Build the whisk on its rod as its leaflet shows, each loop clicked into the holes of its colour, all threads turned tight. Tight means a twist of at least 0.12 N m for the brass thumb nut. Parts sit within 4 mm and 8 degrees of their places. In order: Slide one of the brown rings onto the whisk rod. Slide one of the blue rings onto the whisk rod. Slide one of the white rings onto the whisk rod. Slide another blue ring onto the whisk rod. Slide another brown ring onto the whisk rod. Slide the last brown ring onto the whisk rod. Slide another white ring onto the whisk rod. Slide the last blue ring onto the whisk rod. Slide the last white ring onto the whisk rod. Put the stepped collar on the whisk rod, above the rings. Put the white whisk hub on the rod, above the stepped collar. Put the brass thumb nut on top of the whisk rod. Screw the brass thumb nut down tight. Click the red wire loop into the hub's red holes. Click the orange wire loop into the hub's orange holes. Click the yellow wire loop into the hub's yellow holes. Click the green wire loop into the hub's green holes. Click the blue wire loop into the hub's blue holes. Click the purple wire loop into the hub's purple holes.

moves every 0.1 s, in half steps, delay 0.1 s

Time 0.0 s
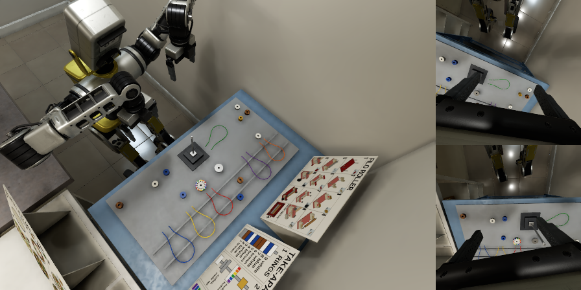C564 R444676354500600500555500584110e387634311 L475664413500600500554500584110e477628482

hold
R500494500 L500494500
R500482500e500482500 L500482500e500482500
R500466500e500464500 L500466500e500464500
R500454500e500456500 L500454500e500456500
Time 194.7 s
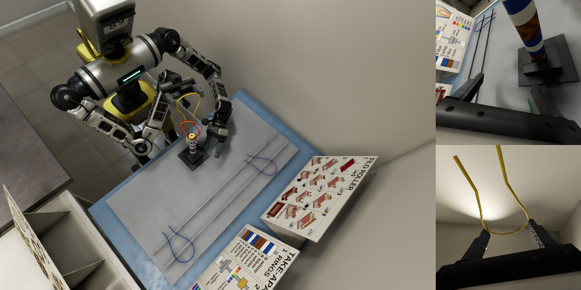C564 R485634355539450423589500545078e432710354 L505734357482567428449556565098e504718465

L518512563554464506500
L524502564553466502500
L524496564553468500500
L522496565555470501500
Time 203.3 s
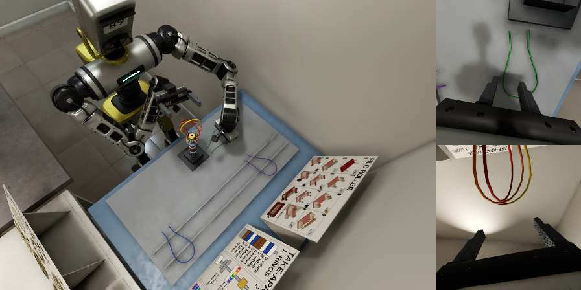C564 R480653361552466422585512551100e422721360 L520737378499600504435496576056e522694447

R486488457519506518500 L469480523492486498540
R496498418529500516500e508492502 L481492513496492499517
R502504394532496514500e506492491
R506506387534494515500e512486478
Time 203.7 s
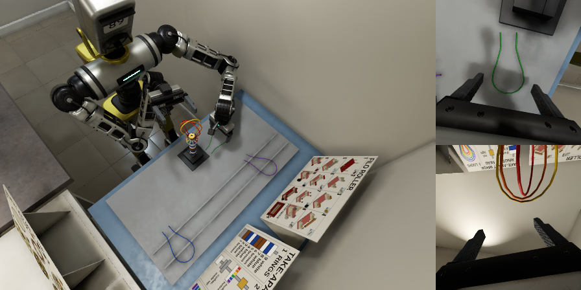C564 R478652345554488417584513553100e424720362 L515734381500600500431500572098e523694451

R505508389534494515500e520474461
R505510391534496515500e522470461
R505518391533496517500e515468452
R505528393533494517500e506470448
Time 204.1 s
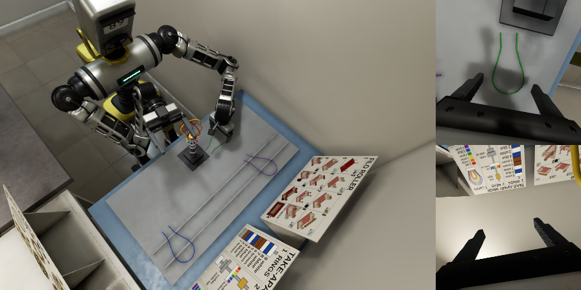C564 R480654320557516420580508559100e428714353 L515734381500600500431499572098e523694451

R502540394533496517500e502480460
R503554401531496516500
R503566409529496516500
R502576415525496517500
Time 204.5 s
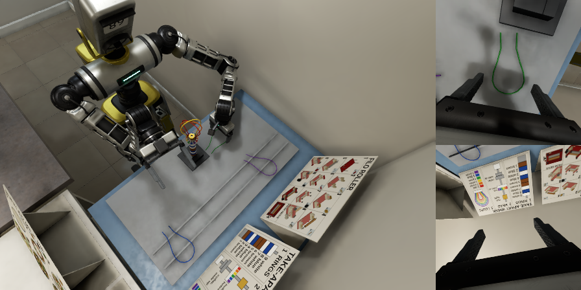C564 R480666298557542429577503564100e428711346 L516734381500600501431499572098e523694451

R501584423523496517500
R501592431521498516500
R502596437519498516500
R500598439517496516500
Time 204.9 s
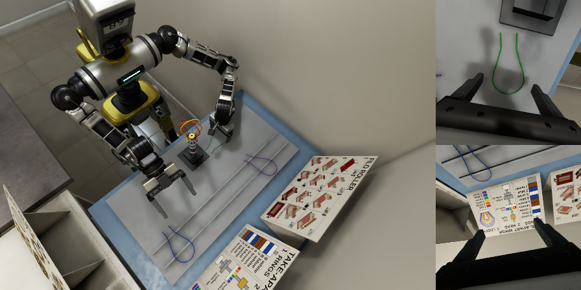C564 R481686282552560439575502566100e423713342 L515734381500600500431499572098e523694451

R499598441517496516500
R499596441517498516500
R501594441517498516500
R502594439518496514500
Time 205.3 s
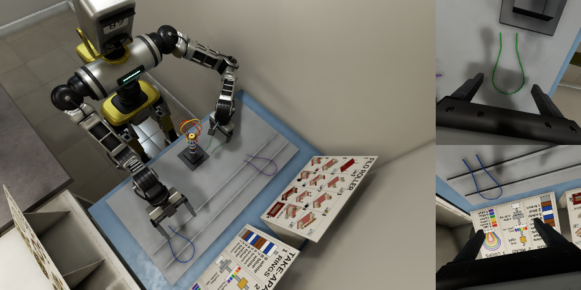C564 R481707269545574450573502568100e419714337 L515734381500600500431499572098e523694451

R501594441518496514500
R501592443517498516500
R500582447516498513500
R499560461510498510500
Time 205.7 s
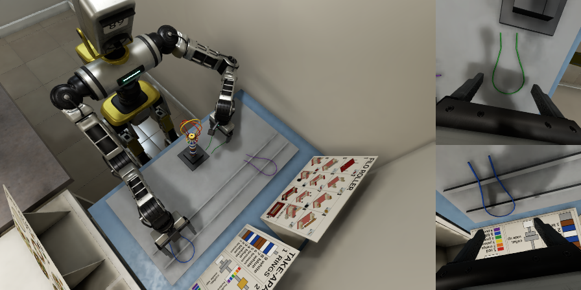C564 R481728257538584462571500570100e418708330 L516734381500600500431499572098e523694451

R499538475507498507500
R500516490
hold
hold
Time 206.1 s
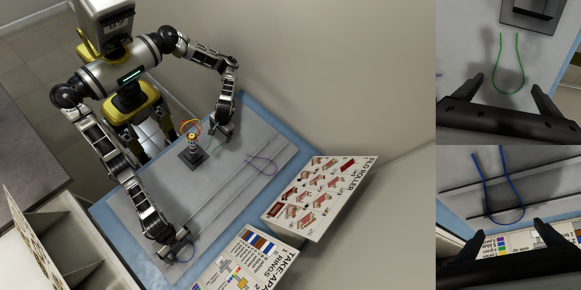C564 R481733253535587465571500571100e418705327 L515734381500600501431499572098e523694451

hold
L505518507
L509536514
L509540516
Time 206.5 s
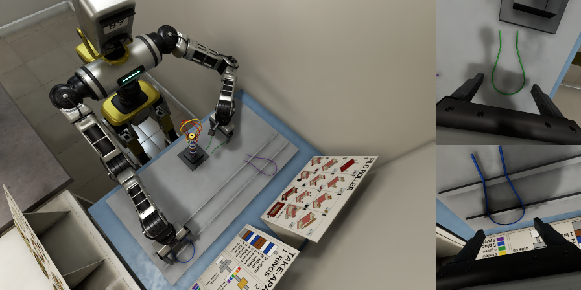C564 R481733253535587465571500571100e418705327 L517738383500600501431499572098e522695453

L508534514
L505526507
L500518502
L498508500
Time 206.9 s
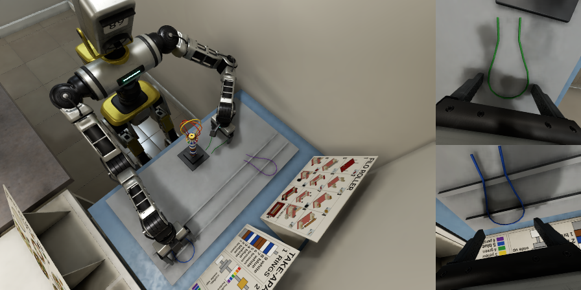C564 R481733253535587465571500571100e418705327 L518744384500600500431500572098e521697456

R500500498
hold
L498504500502500500460
L498504500502500500460
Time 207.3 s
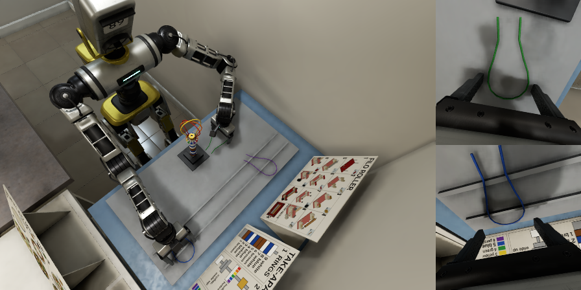C564 R481732253535587465571500571100e418705327 L518744384500600500430500572097e521697456

L500504500500500500460
L500504500500500502490
L500506500502500502490
L500504500502500500490
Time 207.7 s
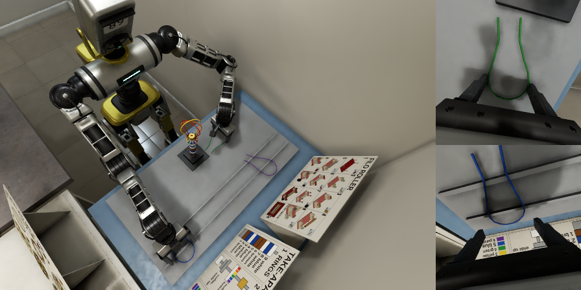C564 R481732253536587465571500571100e418705327 L517744384500600500430500572081e521697456

hold
hold
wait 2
L500486500
L504466499500504500500
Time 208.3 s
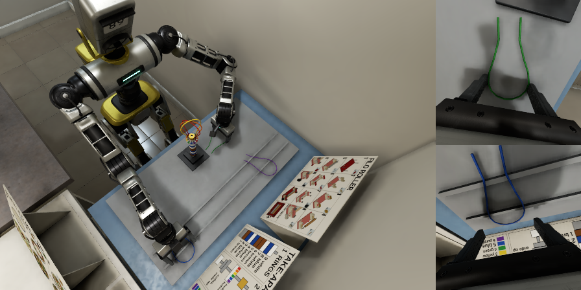C564 R481733253535587465571500571100e418705327 L517743385500600501430499572081e521696456

L516456493500516500500
L528462493500528498500
L539476489500538498500
L545490486500544498500
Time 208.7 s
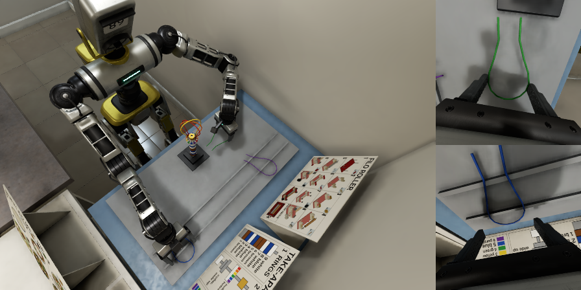C564 R481732253535587465571500571100e418705327 L523735383501600501446500584081e523692454

L545498486498548498500
L547498487498548498500
L547498487501548496500
L547498487501548496500
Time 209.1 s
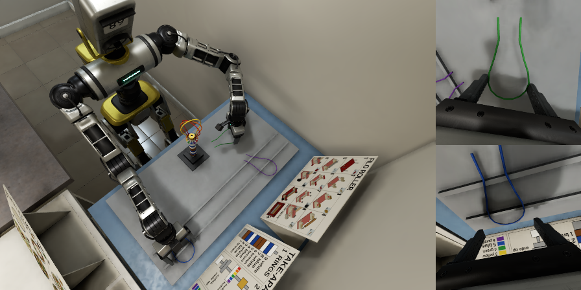C564 R481732253535587465571500571100e418705327 L533734380502600500480500598081e524689451

L547498487498548498500
L545498486498548498500e506480489
L545498486498548498500
L547498487500548498500
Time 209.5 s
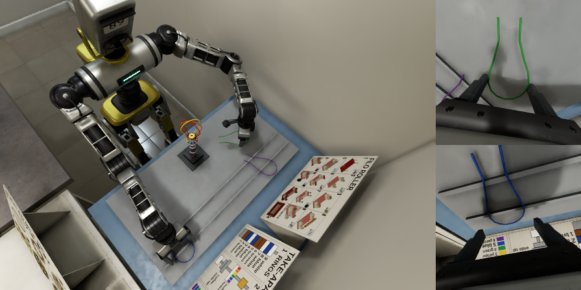C564 R481732253535587465571500571100e418705327 L544734377504600498517501599081e525686448

L547500487501548496500
L545498486499548496500
L545500486498548498500
L547500487500548498500
